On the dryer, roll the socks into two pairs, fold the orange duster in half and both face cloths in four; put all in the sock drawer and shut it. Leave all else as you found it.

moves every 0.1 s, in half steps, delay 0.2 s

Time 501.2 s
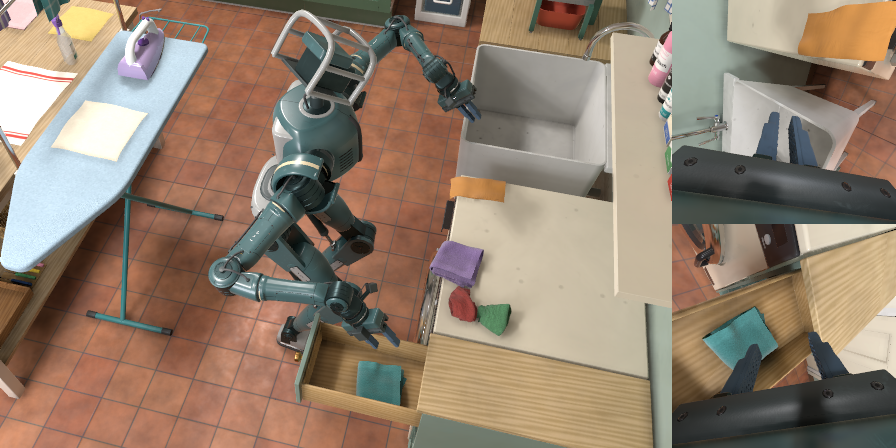C552 R537888456559578480574437475060e432855482 L609857634567572480431570520013e550832716

R565468557500500496500
R565470559499500494500
R562474563
R556480564500502496500
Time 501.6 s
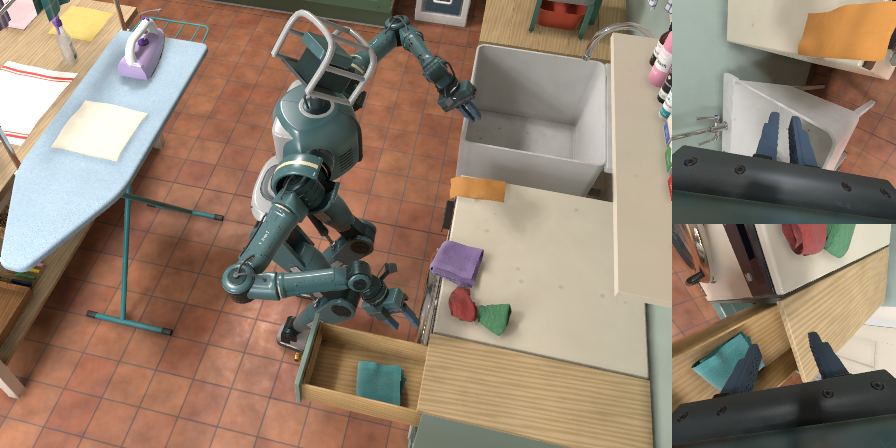C552 R551880467561576479572435476060e444848473 L609857634567572480431570520013e550832716

R548490567498502496500
R542496568500502496500
R540500570500502496500
R539500574500504496500
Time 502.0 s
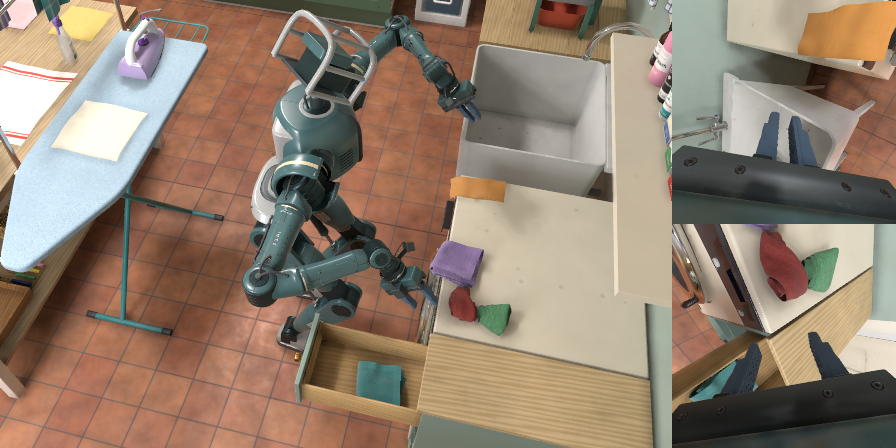C552 R562877481563574477570433476060e458839467 L609857634567572481431570520013e550832716

R537502574500504496500
R533500575500502496500e593450499
R529502573500504496500e595454505
R524500570500504496500e592462511
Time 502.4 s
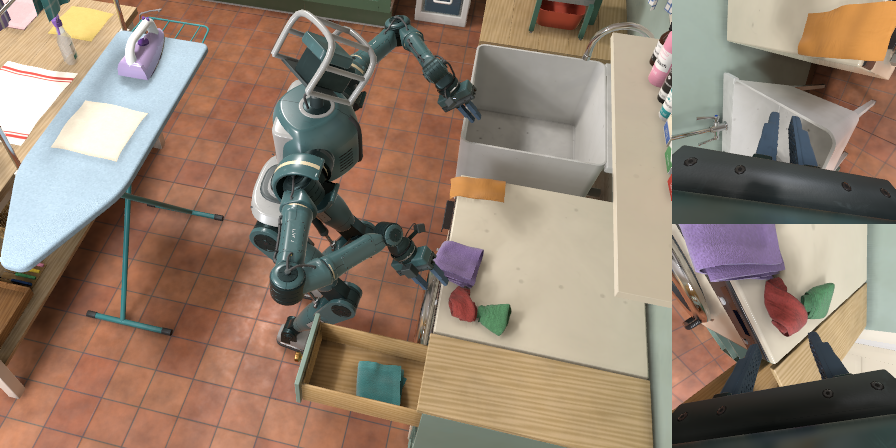C552 R570877497565572475568431474060e477829465 L609857634567572481431570520013e550832716

R516506567500504496500e586472516
R511508563e581476521
R504514564500502496500e579482525
R497516561500502496500
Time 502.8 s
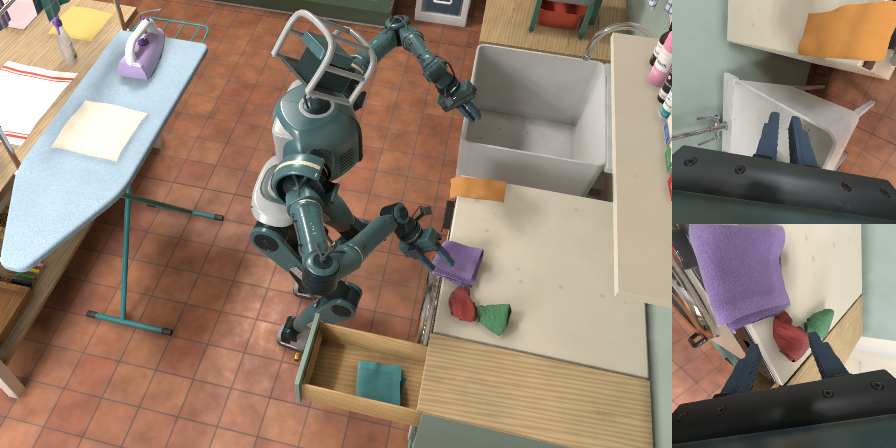C552 R574878512566570473565429473060e496822469 L609857634567572481431570520013e550832716

R496520553498502496500
R497524545498504496500
R500526534500504496500
R503528526500502496500
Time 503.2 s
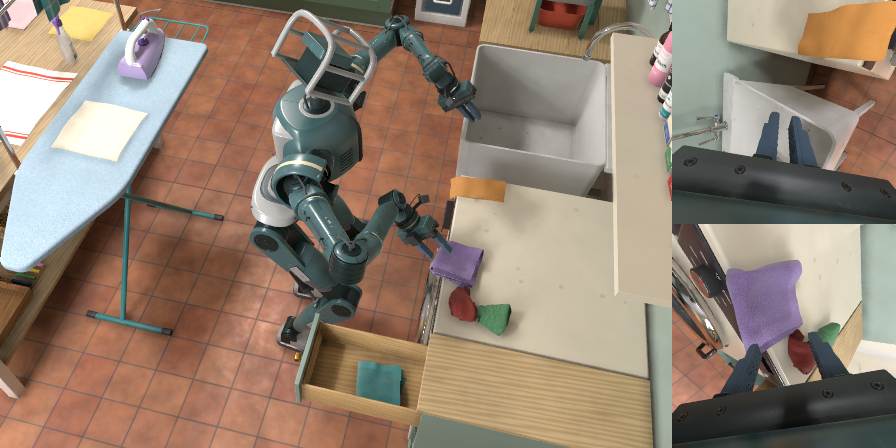C552 R574882524567568470562426473060e512822475 L609857634567572481431570520013e550832716

R504532516498502496500
R503534512498502496500
R503530506
R504526502500500498500e513510509
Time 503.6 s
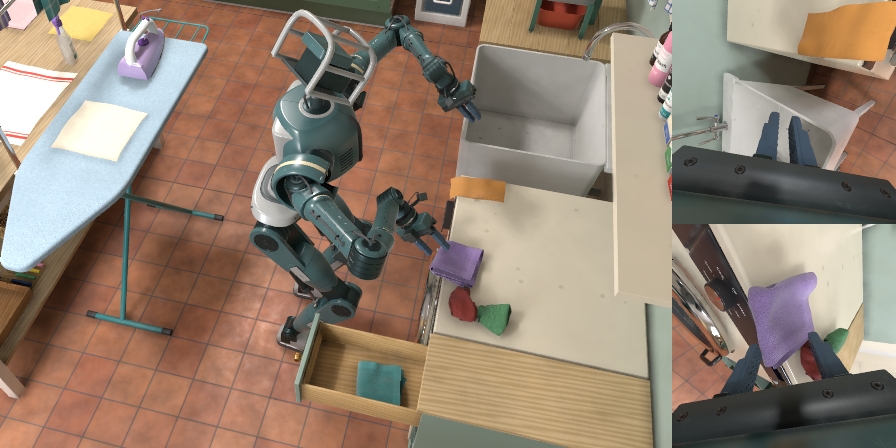C552 R575888529569565468559424473060e520826479 L609857634567572480431570520013e550832716

R512522497
R517520492
R521516489
R523512489
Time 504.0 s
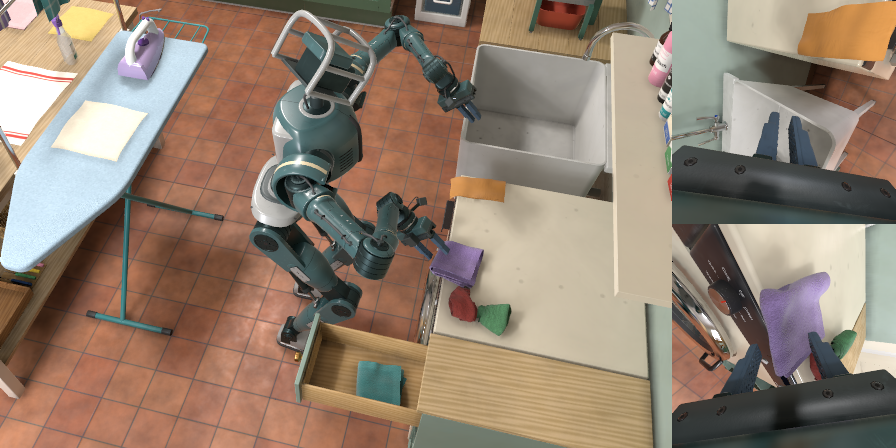C552 R577893529569564468558423473060e522828480 L609857634567572480431570520013e550832716

R519508490
R513506490
R507502495
hold
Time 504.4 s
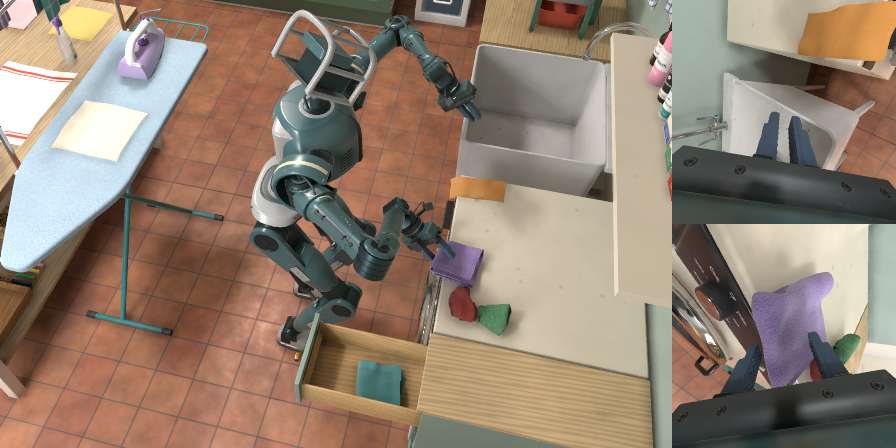C552 R581896527569564468558423473060e522829480 L609857634567572480431570520013e550832716

R500500500
hold
R500500500500500500460
R500500500500500500460
R500500500500500500460
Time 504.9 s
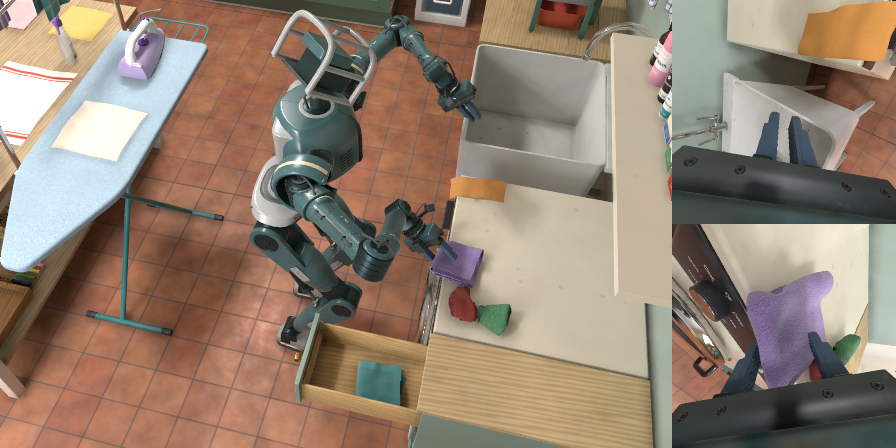C552 R581896526569564468558423473060e522829479 L609857634567572480431570520013e550832716

R500500500500500500460
R500500500500500500460
R500500500500500500467
hold
